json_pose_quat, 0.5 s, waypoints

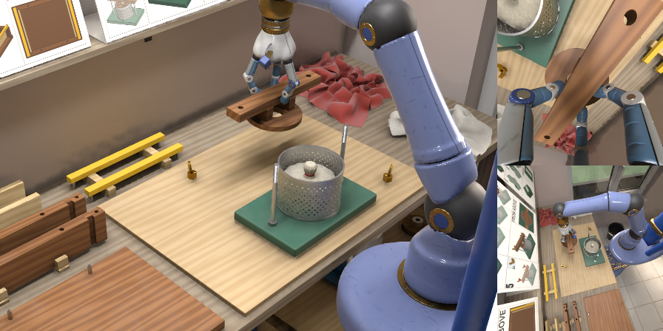R 567 -115 201, 0 -1 -100, 100 -7 0, 43, tips 0 -35 147, 21 17 144, -22 16 144. Base. Camera -342 1075 1020, 52 -64 -56, -76 -65 3
{"arm": {"position": [0.567, -0.115, 0.201], "rotation": [0.003, 0.730, 0.684, -0.004], "gripper": 0.043, "thumb": [0.000, -0.035, 0.147], "index": [0.021, 0.017, 0.144], "middle": [-0.022, 0.016, 0.144]}, "base": [0.000, 0.000, 0.000]}

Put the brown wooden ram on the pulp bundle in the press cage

{"arm": {"position": [0.461, -0.061, 0.233], "rotation": [-0.004, 0.730, 0.684, -0.002], "gripper": 0.028, "thumb": [0.000, -0.022, 0.143], "index": [0.017, 0.007, 0.142], "middle": [-0.017, 0.009, 0.142]}}
